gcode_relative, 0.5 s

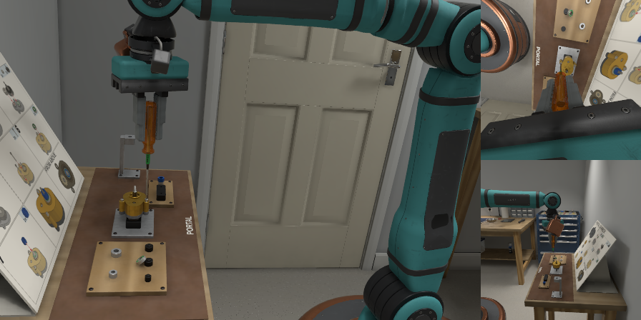R 649 19 179, 0 0 -100, 95 33 0, 19. Camera 691 760 433, -24 -90 -36, -97 22 11

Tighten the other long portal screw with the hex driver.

G91 G1 X-0.7 Y-0.2 Z0.3 A0.0 B0.5 C59.7 S0.4
